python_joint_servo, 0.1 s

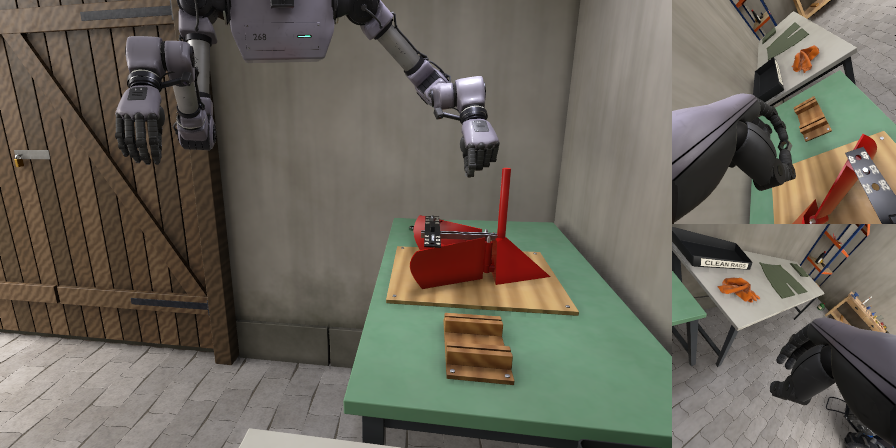R joints 8 5 124 4 -94 3, 474 -290 395, 0 0 -100, 100 0 0, 27, tips 15 26 125, 22 68 126, 5 68 125, -13 68 121, -33 69 109. L joints -19 46 117 36 -54 11, 411 415 299, 1 0 -100, -99 17 -1, 5, tips 16 -31 108, 22 -59 109, 5 -45 63, -12 -43 55, -28 -40 50. Torso joints 733. Base. Camera 1425 -65 516, -95 14 -29, 15 99 -3
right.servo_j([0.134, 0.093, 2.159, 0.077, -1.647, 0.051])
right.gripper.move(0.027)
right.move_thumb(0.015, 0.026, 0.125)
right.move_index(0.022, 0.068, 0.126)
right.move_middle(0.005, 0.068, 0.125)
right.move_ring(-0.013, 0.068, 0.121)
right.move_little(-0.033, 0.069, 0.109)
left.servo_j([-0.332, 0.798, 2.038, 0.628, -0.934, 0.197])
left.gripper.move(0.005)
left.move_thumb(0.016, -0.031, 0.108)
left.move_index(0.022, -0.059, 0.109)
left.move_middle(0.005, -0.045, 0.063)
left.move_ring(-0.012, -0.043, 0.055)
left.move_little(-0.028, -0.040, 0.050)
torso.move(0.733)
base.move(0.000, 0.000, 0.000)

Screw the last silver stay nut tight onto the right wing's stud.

right.move_index(0.023, 0.068, 0.126)
right.move_ring(-0.013, 0.069, 0.122)
right.move_little(-0.033, 0.068, 0.109)
left.servo_j([-0.344, 0.666, 2.007, 0.553, -0.929, 0.117])
left.gripper.move(0.000)
left.move_thumb(0.017, -0.037, 0.106)
left.move_index(0.022, -0.053, 0.106)
